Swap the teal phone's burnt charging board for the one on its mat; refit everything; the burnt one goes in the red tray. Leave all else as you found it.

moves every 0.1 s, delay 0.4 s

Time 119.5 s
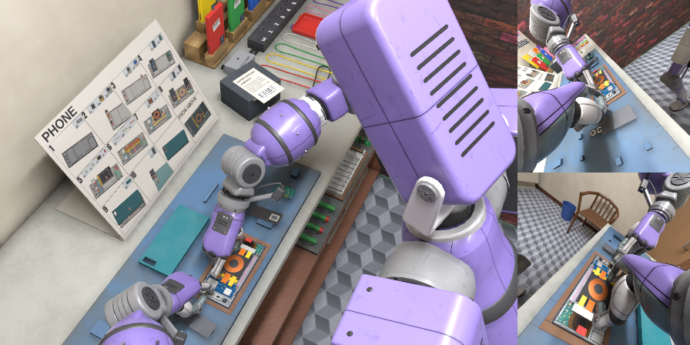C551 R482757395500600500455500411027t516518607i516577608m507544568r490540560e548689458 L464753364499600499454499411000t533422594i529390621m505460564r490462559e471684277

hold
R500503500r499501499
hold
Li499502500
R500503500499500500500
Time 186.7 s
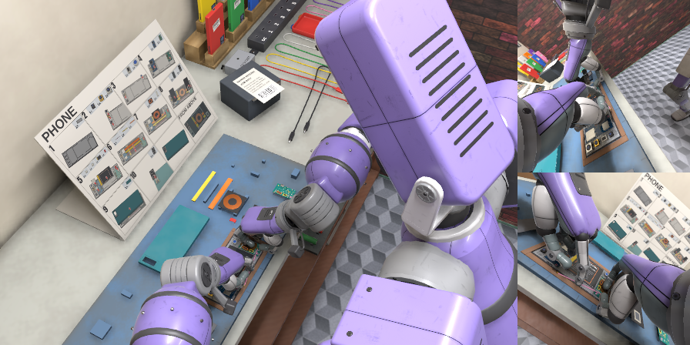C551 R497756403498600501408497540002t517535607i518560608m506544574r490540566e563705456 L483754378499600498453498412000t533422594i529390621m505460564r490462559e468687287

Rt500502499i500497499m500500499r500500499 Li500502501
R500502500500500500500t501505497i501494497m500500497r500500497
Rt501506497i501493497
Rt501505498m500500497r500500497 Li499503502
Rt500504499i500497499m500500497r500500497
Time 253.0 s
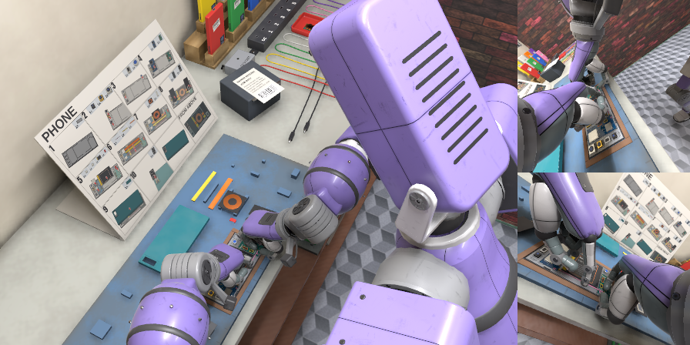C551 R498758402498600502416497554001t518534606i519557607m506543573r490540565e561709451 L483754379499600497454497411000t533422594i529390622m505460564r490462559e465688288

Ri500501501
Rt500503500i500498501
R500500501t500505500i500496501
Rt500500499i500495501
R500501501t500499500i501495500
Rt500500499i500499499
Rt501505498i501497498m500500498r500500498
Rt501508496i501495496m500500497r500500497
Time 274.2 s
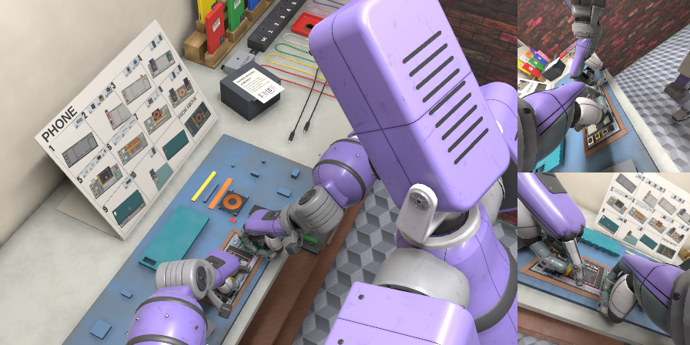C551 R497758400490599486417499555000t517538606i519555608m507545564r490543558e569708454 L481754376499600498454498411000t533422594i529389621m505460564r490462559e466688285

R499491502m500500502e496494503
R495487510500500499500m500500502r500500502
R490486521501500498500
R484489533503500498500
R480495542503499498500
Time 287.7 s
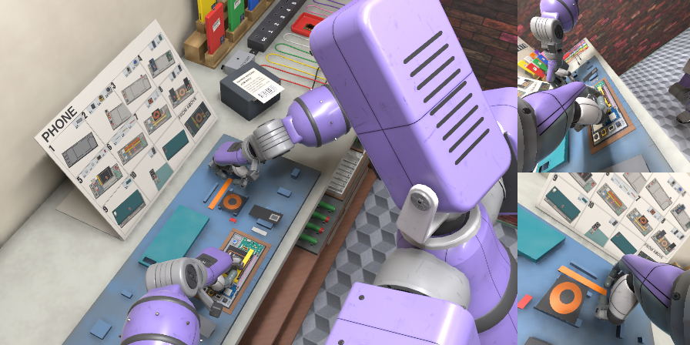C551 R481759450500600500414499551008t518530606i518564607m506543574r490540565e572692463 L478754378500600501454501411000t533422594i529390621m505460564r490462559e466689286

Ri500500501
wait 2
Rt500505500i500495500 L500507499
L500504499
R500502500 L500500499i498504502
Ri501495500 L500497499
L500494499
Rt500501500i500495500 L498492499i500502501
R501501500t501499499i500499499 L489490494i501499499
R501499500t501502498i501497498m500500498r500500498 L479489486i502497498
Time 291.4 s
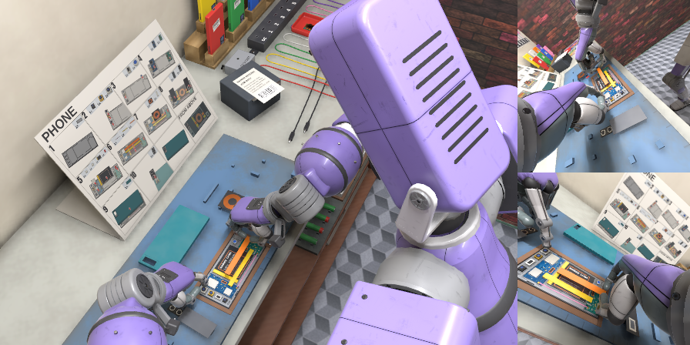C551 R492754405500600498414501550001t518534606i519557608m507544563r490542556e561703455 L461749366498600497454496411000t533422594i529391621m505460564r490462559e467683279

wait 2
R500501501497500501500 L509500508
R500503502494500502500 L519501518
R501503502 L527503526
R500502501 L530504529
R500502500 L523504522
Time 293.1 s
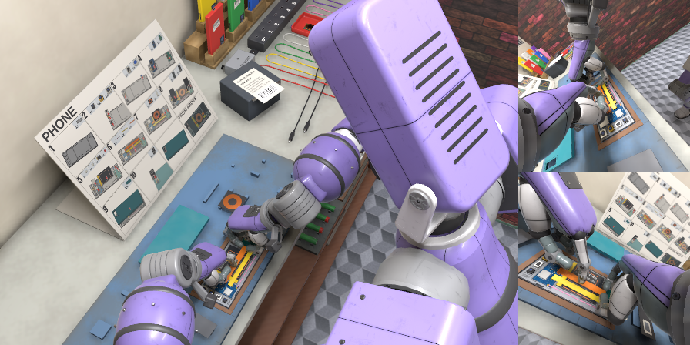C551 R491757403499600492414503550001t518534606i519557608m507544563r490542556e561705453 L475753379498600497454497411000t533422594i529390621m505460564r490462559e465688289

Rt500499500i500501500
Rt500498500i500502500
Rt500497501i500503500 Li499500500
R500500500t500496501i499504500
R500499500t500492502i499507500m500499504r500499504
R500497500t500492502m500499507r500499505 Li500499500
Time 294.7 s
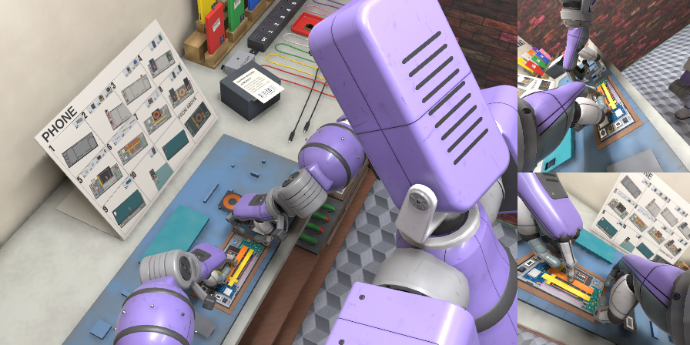C551 R494752408500600496414502551012t517528607i517566608m507543573r490540565e564702457 L475753379499600498454498411000t533422594i529389621m505460564r490462559e465688289

Li499502501
hold
Li499503501
hold
Li500503501
Li500502501
Rt500497500i500503500
R500505501t499492500i499509499 L499504499i500502502
R500509501t499491500 L499506499i499504502
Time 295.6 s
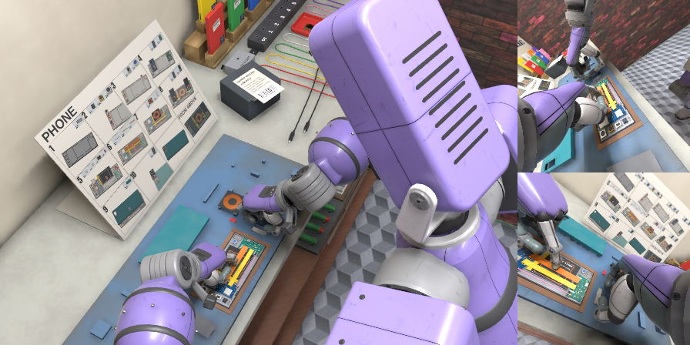C551 R499753414500600500415500552011t517528607i517566608m507543574r490540566e569699459 L475753380499600498454497411000t533422594i529389620m505460564r490462559e465688289

R500507501 L500507499i499504502
L500508500
L500509499i499504502
R499501501 L500510499
R499504501 L500510499i498504502
R500507501
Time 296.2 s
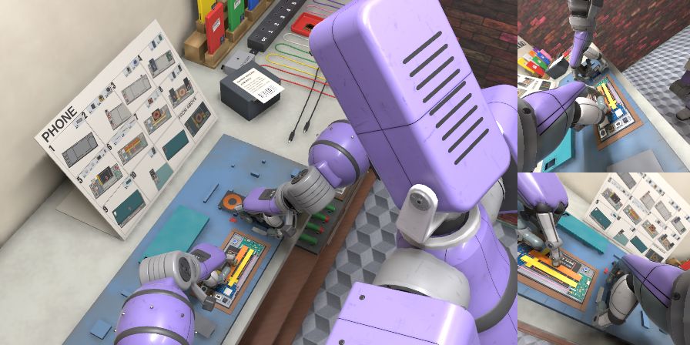C551 R499755415500600500415500552024t517519607i516574607m507543574r490540566e570700459 L475754380499600499454499411000t533422594i529389621m505460564r490462559e466689289

R500507500 L500510499i498503501
R499505500
R499504501
R499503501 Li498504501
hold
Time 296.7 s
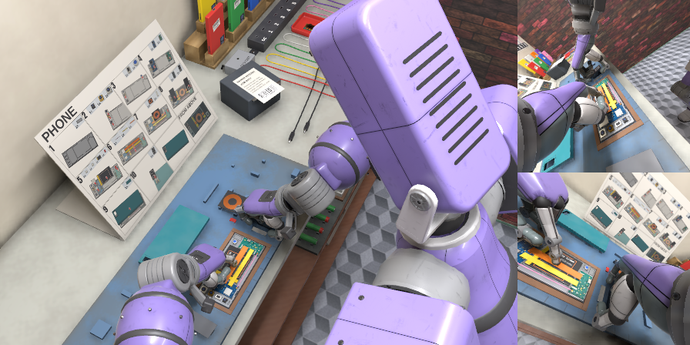C551 R499757415500600500415500552025t516519607i516575607m507543574r490540566e570701459 L475754380500600500454500411000t533422594i529390622m505460564r490462559e466689288

hold
hold
Li497504502
hold
hold
Rt500505500i500495501 L500507499
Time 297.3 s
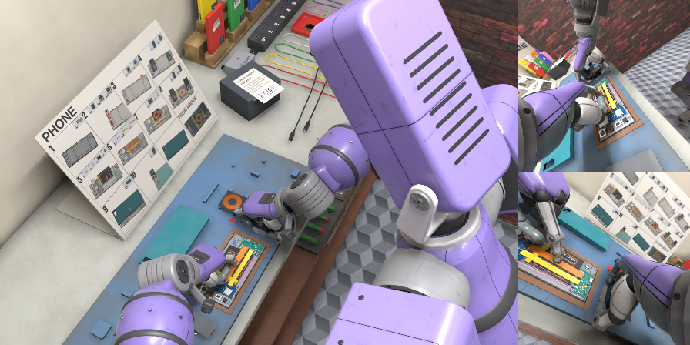C551 R498759415500600500415500552025t516519607i516575607m507543574r490540566e570702458 L475754380501600501454501411000t533422594i529390621m505460564r490462559e466689288

L500504499
L500501499
Ri501495500 L499497500e496492504
Ri501495500 L499494500
Rt500499500i500497500 L499492500
R501500500t500500499i500498499m500500499r500500499 L499492500i501499499
R501499500t500503499i500498498m500500497r500500497 L499493500i502497499
R500497500 L499495499
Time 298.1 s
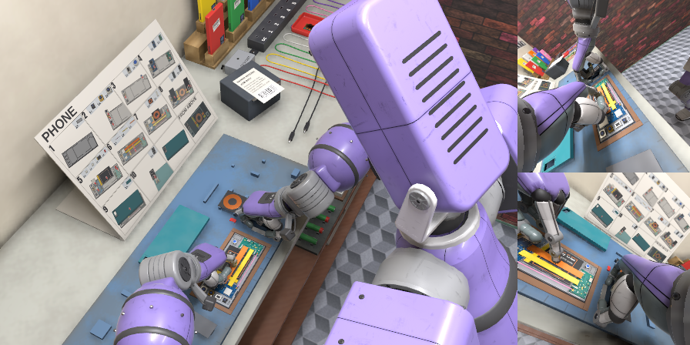C551 R498759415500600500415500552018t516524607i517570608m507543574r490540566e570702458 L475753379499600498454498411000t533422594i527391622m505460564r490462559e465688289

R500494500t501506499i501495499m500500497r500500497 L499497499
R500492500m500500497r500500497
R500491500i501494498m500500497
R500492500m500500497r500500497
R500493500t500505498m500500497r500500497
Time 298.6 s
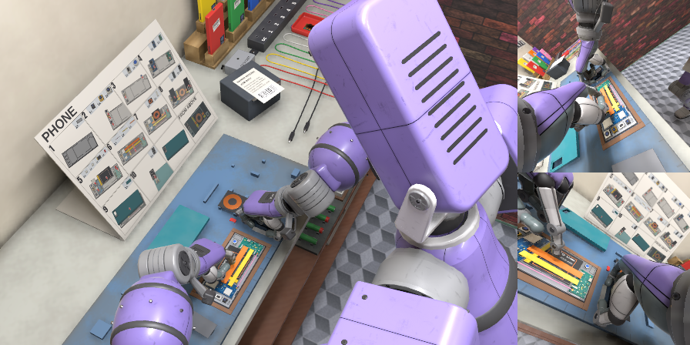C551 R498758415500600500415500552017t516523607i517568608m507543572r490540564e570702458 L474749379498600497454496411000t533422594i528391622m505460564r490462559e464686289

hold
Rm500500497r500501497
hold
hold
R496498492m500501498r500501499e491500498
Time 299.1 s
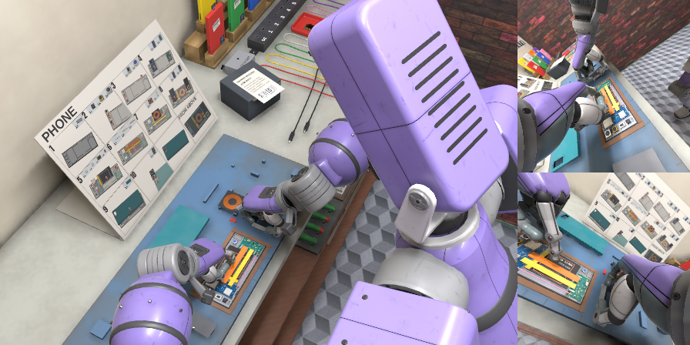C551 R498754415500600500415500552017t517524607i517568608m507543567r490540560e570700459 L474749379498600497454496411000t533422594i528390622m505460564r490462559e464686289

R491497484
R488501478
R487506475500501501500
R490506480
R495504490
R498503496
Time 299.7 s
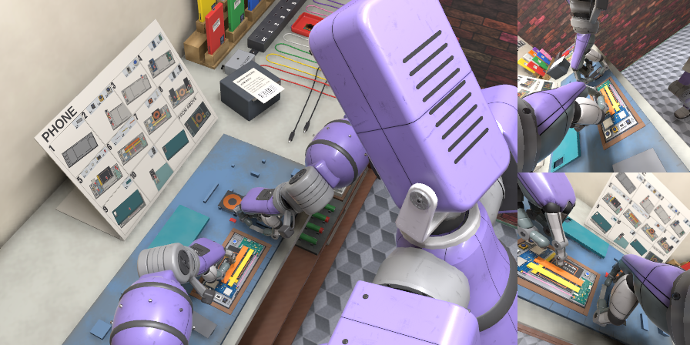C551 R497753411500600500415500552017t517524607i517568608m507544563r490542556e566701458 L474749379498600497454496411000t533422594i528390622m505460564r490462559e464685289

hold
hold
hold
hold
R501502500499499500500
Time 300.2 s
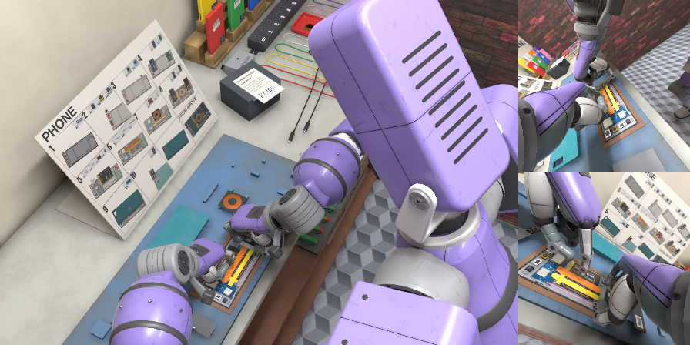C551 R492755403499600500415500553017t517524607i517568608m507544563r490542556e558706452 L474749379498600497454496411000t533422594i528390622m505460564r490462559e464685289

R501504500
R500504501499499500500
R500503501
R500502500
R500502500
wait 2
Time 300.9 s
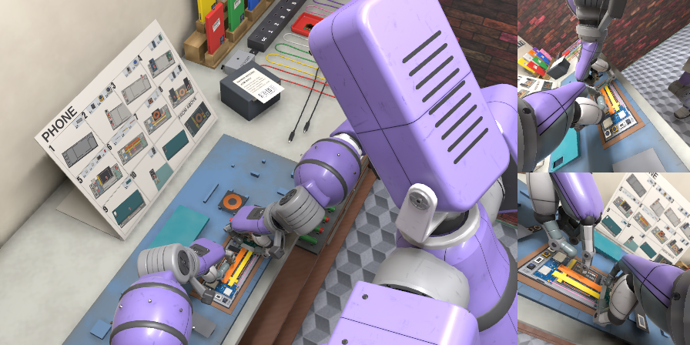C551 R492756403499600499415500552017t517524607i517568608m507544563r490542556e559706452 L474749379498600497454496411000t533422594i528390622m505460564r490462559e464685289

hold
Rt500502499i501497499
Rt500500501i500499500
R500500500t500499500i500501500
Rt500498500i500502500
R500499500t500497500i500503500
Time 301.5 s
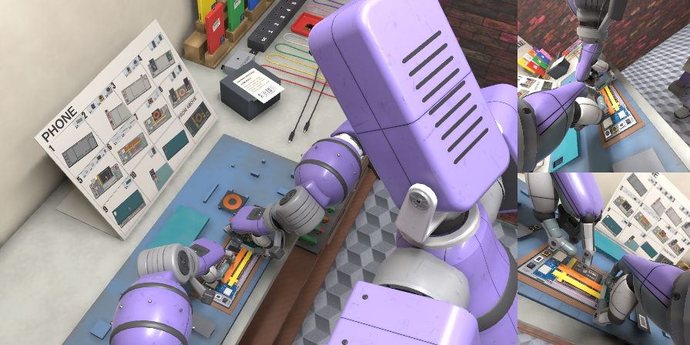C551 R492757403499600498414500552017t517524607i517568608m507544563r490542556e560707452 L474749379498600497454496411000t533422594i528390622m505460564r490462559e464685289

R500497500t499495500i499506500m500500502r500499502
R500494500t499497500m500500506r500499505e496495502
R499491502t499498499m500498507r500499505 L501500501
R495488511m500499507r500499506 L504500506
R489486522m500500505r500499505 L509500513
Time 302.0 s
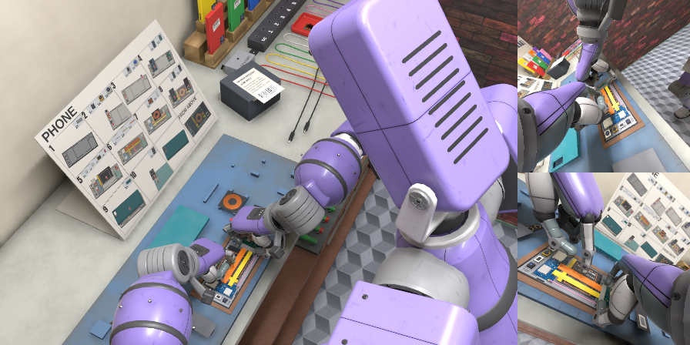C551 R493757403499600498414500552021t517521607i517571608m507544563r490542556e560707452 L474749379498600497454496411000t533422594i528390622m505460564r490462559e464685289

R484493534501499499500m500501504 L514502518
R481501541r500500502 L516505520
R485504533501499500500r500500501 L512505516
R492504518 L507503509
R497503507 L503504503
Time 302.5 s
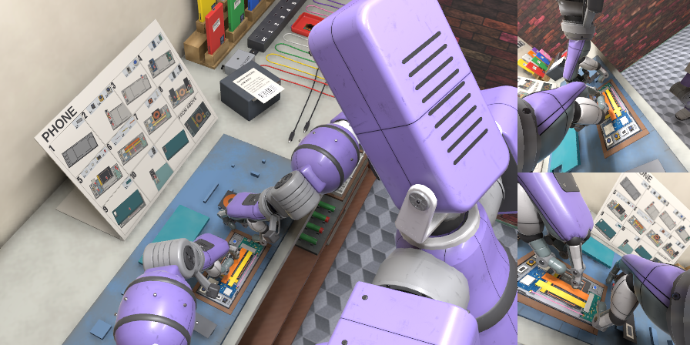C551 R489751410500600499414500552025t516519606i516575608m507543572r490540564e560702455 L477749383498600497454496411000t533422594i528390622m505460564r490462559e464686291

L501506500
L500506500
L500504500
L500503500
hold
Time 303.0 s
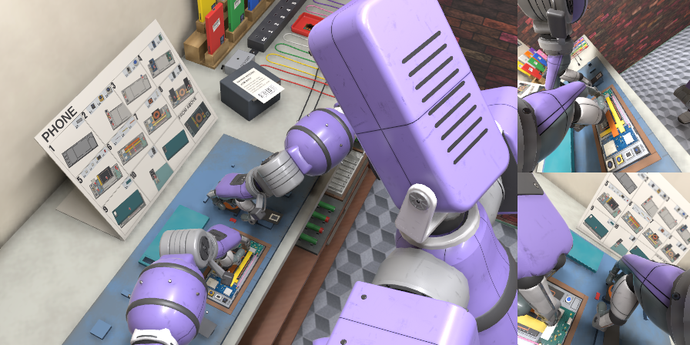C551 R484753422500600500414500550026t516519606i516575608m507544574r490540566e563698458 L481752389498600497454496411000t533422594i528390622m505460564r490462559e464689298

Li500500499
hold
hold
hold
R499504500500498500500t500502500i500497499 L500504499i500501501
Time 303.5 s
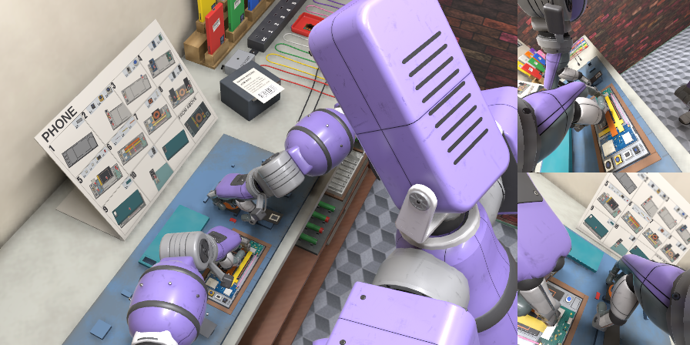C551 R484753422500600500414500551026t516519606i516575608m507544574r490540566e564698458 L481753389499600497454497411000t533422594i529390622m505460564r490462559e464690298

R498509500500496500500t501504500i501495500e500499501 L500506499
R499510501t501504500i501495500 L500507499
R499509501t501503500i501495500 L500509500i500501501
R500508501t500502500i500495500 L500510500
R500506500
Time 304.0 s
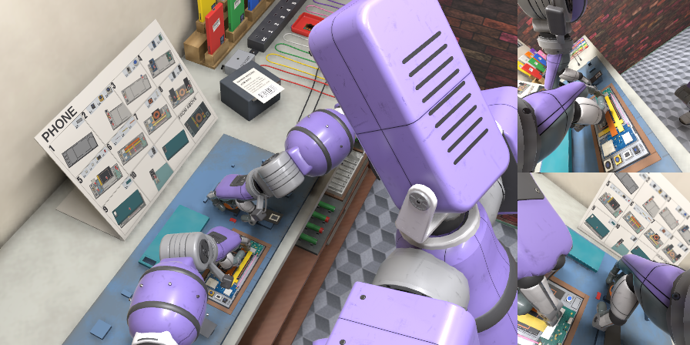C551 R484754422500600500413500549024t516519606i516574608m507544574r490540566e564698458 L481753389499600498454498411000t533422594i529390621m505460564r490462559e464690298

R500504501t500503500i500498500 L501510499
Rt501503500 Li499500500
R499501501t501504500
Rt500500499i500498499 Li498500500
Rt500501500i500499500
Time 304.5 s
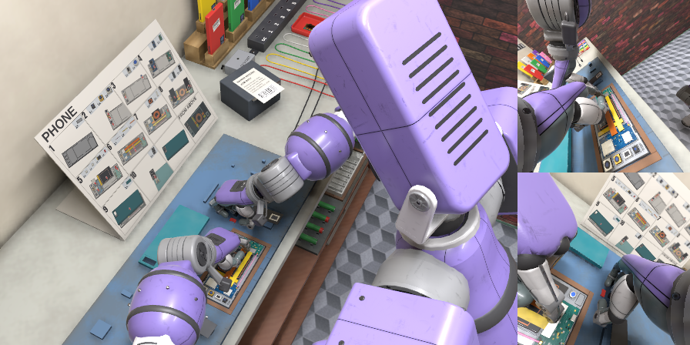C551 R484758422500600500412500547016t517523606i517567608m507544574r490540566e564699458 L481754389500600500454500411000t533422594i530390621m505460564r490462559e465691297

R500500501i500498500
Rt500504499i500497499m500500497r500501498
Rt500501500i500501500m499500500r500500501
Rr500500501 Li498501501
R500500502m500500502
hold
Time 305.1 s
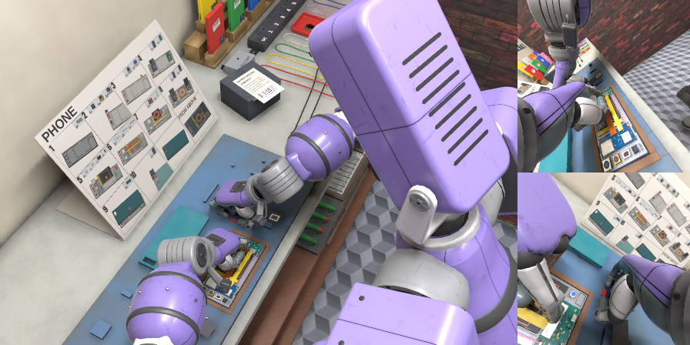C551 R484759422500600500412500548012t517527606i517565608m507544574r490540566e564700458 L481754389500600500454501411000t533422594i529390621m505460564r490462559e465691297

hold
hold
Rt500505500i500495500 L500507500
L500504500e498495507
L501500500
Ri500495500 L500497500
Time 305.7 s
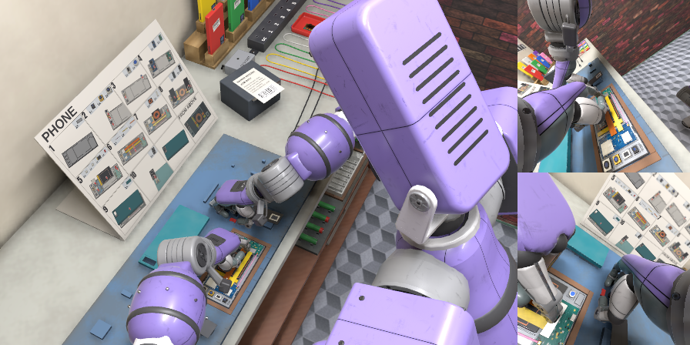C551 R484758422500600500412500547011t517528606i518566608m506544574r490540566e564700458 L481754389501600501454501411000t533422594i529390622m505460564r490462559e465691297

Ri500495500 L500495500
Rt500501500 L499493500i500500499
Rt500502500i500495500 L496492495i501500499
Rt500500499i500499499 L491492489
R500500500t501502499i501497498m500500498r500500498 L486494482i501499500
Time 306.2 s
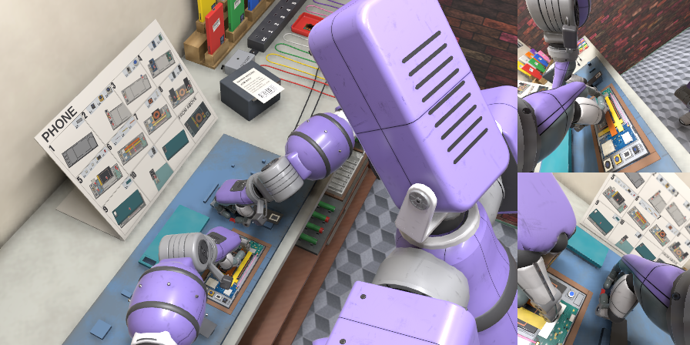C551 R484759422500600500412500548003t517533606i518560608m507544574r490540566e564699458 L481753389499600498454497411000t533422594i527391622m505460564r490462559e464689297

R500499500t501504498i501496497m500500497r500500497 L484497479
R500496500m500500497 L488499484
R500495500t500505498i501495498m500500497r500500497 L493501491
R500493500m500500497r500500497 L497501496
R500492500t500505497m500500497
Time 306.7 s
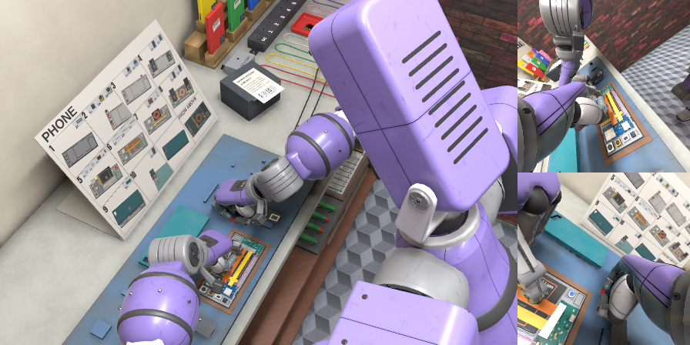C551 R484758422500600500412500548002t518533606i519557608m507544573r490540565e564699458 L477749383498600497454496411000t533422594i528390621m505460564r490462559e464687293

R500492500m500500497r500500497
R500493500
Rm500500497r500501497
hold
R500500500m500500497r500501498
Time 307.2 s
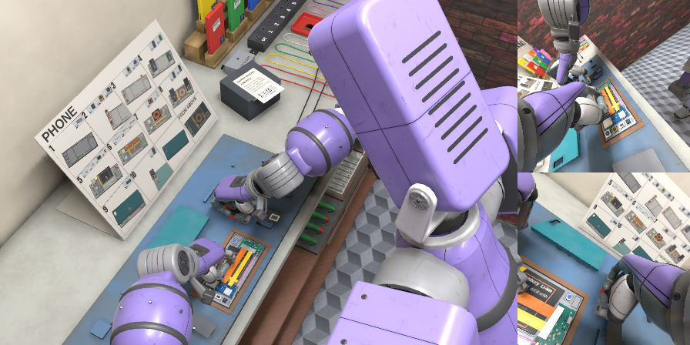C551 R484755422500600500412500548002t518533607i519557608m507544568r490540561e564698459 L474749379498600497454496411000t533422594i528390621m505460564r490462559e465686288

hold
Rm500501498r500501498
hold
hold
hold
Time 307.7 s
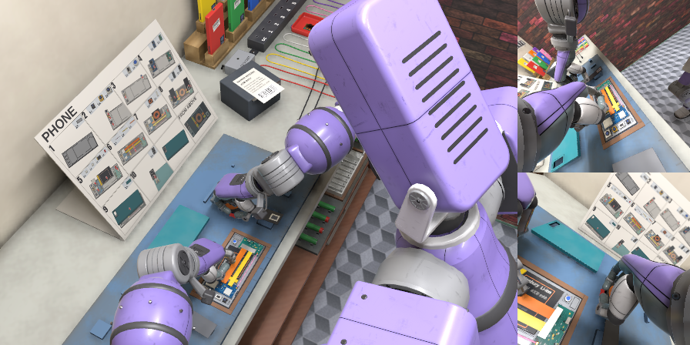C551 R484753422500600500412500548002t518534606i519557609m507544564r490541557e564697459 L474749379498600497454496411000t533422594i528390621m505460564r490462559e465686288

R500500499
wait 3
R506498491500501500500
R512496482500502500500
R518501475499504501500e496508494 L500500500
R520507472499505501500
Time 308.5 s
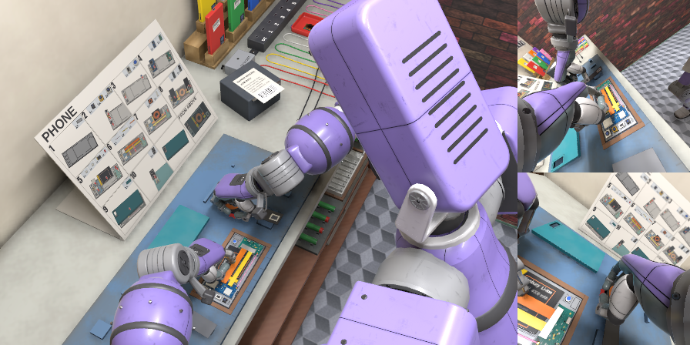C551 R484753422500600500412500548002t518534606i519557609m507545563r490542556e564697459 L474749379498600497454496411000t533422594i528390621m505460564r490462559e465686288

R515507478
R508506488500502500500
R503504495
R501501499
hold
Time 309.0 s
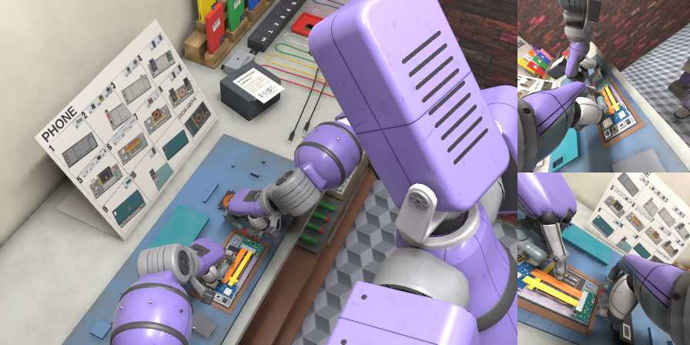C551 R491754412499600499415499552002t518534606i519557609m507545563r490542556e563701457 L474749379498600497454496411000t533422594i528390621m505460564r490462559e465686288

R500500500
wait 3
R500502500
R500504501
R500504501
R500503500
hold
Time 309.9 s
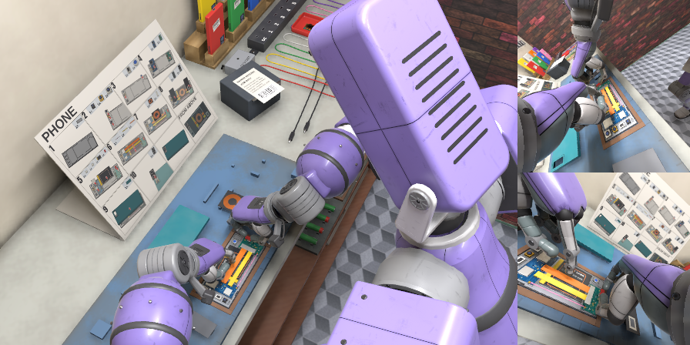C551 R493755409499600499416499554002t518534606i519557609m507545563r490542556e562704455 L474749379498600497454496411000t533422594i528390621m505460564r490462559e465686288

R500502500
hold
hold
R500502500
hold
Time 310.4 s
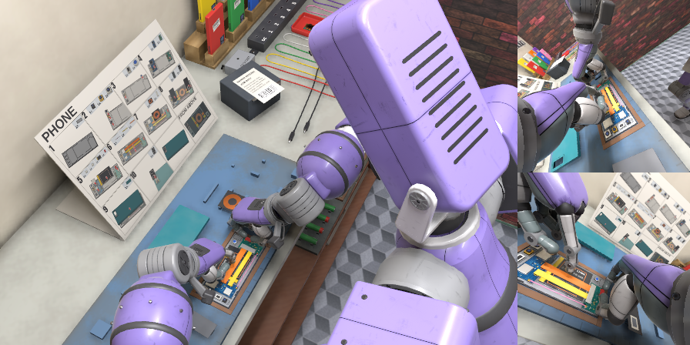C551 R493756409499600499416499554002t518534606i519557609m507545563r490542556e563704455 L474749379498600497454496411000t533422594i528390621m505460564r490462559e465686288

hold
hold
R500502500
R501502500
hold
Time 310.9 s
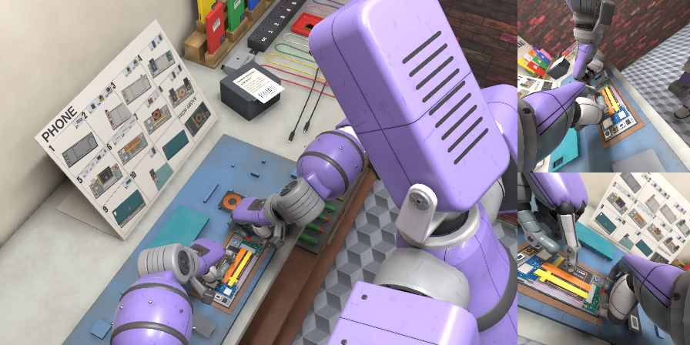C551 R493757409499600499416499554002t517534606i519558609m507545563r490542556e563704455 L474749379498600497454496411000t533422594i528390621m505460564r490462559e465686288

hold
hold
hold
Rt500502499i500497498
Rt499500500i500499500
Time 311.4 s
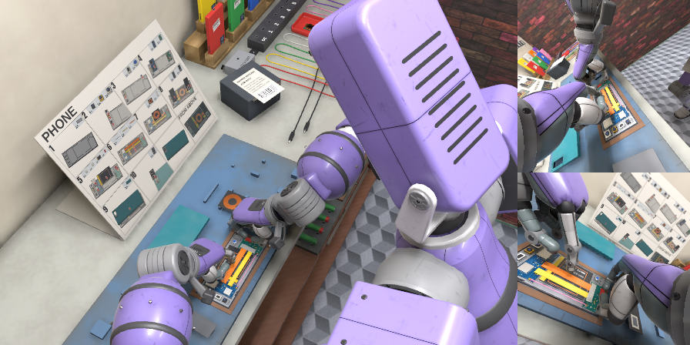C551 R493757409499600499416499554002t517534606i519558609m507545563r490542556e563704455 L474749379498600497454496411000t533422594i528390621m505460564r490462559e465686288

Rt500499500i500501500
Rt500498500i500502500
Rt500497500i500503500
Rt500496500i500504500
Rt500495500i499507500m500499504r500499504
Rt500498500i499505499m500499507r500498506
Rm500498508r500497506
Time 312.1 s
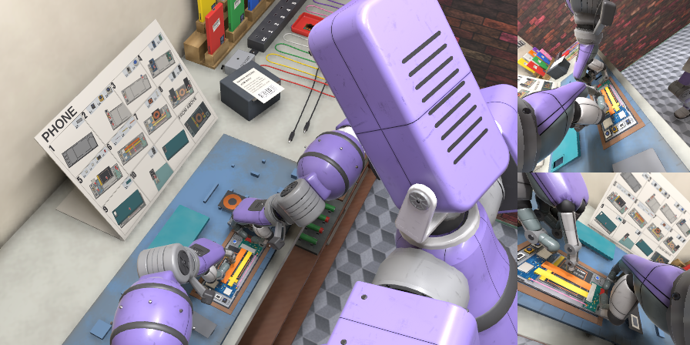C551 R493757409499600499416499554003t517533606i519559608m507545563r490542556e563705455 L474749379498600497454496411000t533422594i528390621m505460564r490462559e465686288

Rm500500506r500499506
Rm500500504r500500505
Rm500501503
hold
hold
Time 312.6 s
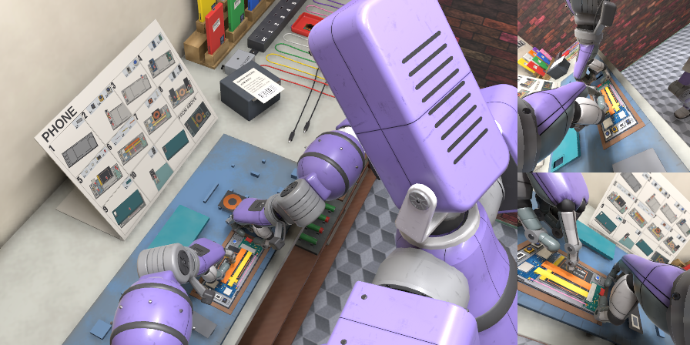C551 R493757409499600499416499554011t517528606i518566608m507543569r490540561e563705455 L474749379498600497454496411000t533422594i528390621m505460564r490462559e465686288

R500499500
R500497500
R500495500
R500493500
R500492501500497499500
R499494504500493499500
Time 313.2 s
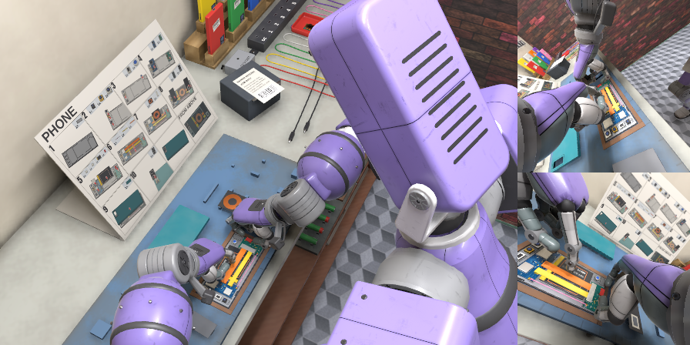C551 R493757409499600499416499554011t517529606i518566607m507544574r490540566e563704455 L474749379498600497454496411000t533422594i528390621m505460564r490462559e465686288

R497495506500488500500
R496494508500484500500
R496494510500481500500e513480513
R496495510500481500500e513480512
R496496510500481500500e513482510
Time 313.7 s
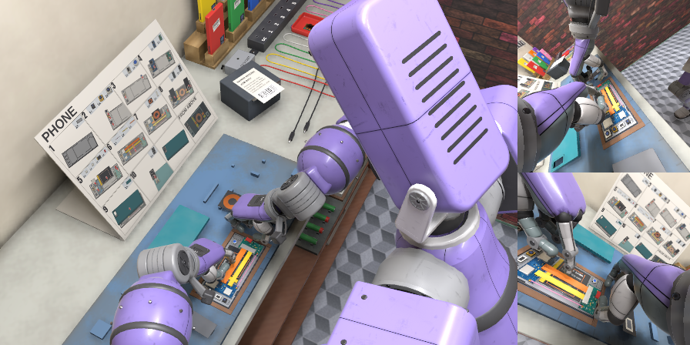C551 R493754409499600499413500549011t517529606i518566607m507544574r490540566e563702456 L474749379498600497454496411000t533422594i528390621m505460564r490462559e465686288

R496497510499482500500e512484509
R496498510499482501500e510485508
R496499509500481501500
R496500510500481500500
R496500510500481499500
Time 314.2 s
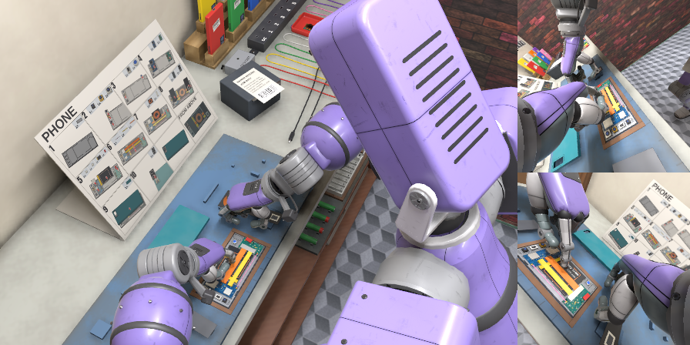C551 R491751414500600500401500517011t517529606i518566607m507544574r490540566e570693462 L474749379498600497454496411000t533422594i528390621m505460564r490462559e465686288

R496500510500481500500
R496500509500481500500
R496500510500481500500
R495500510500481500500
R495500509500481500500
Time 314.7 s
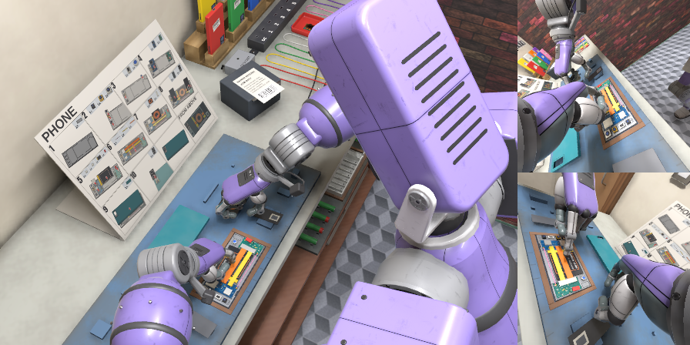C551 R488750420500600499402500481011t517529606i518566607m507544574r490540566e573685466 L474749379498600497454496411000t533422594i528390621m505460564r490462559e465686288

R496500509500481500500
R497501509500481500500
R496501509500481500500
R495500509500481500500 L502500505
R496501509500481500500 L507500514e497499514
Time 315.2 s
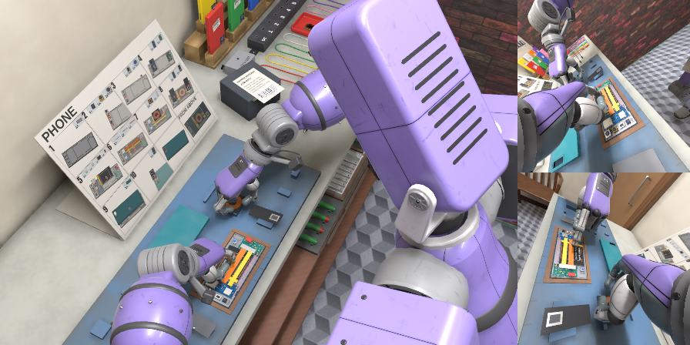C551 R486750425500600499415500447011t517529606i518566607m507544574r490540566e571681466 L474749379498600497454496411000t533422594i528390621m505460564r490462559e465686288

R496501509500482500500 L512501525e496500524
R497501508501484500500 L516504532
R498501506501488500500 L515505528
R498501503500492500500 L510504519
R499501502500496500500 L504504509
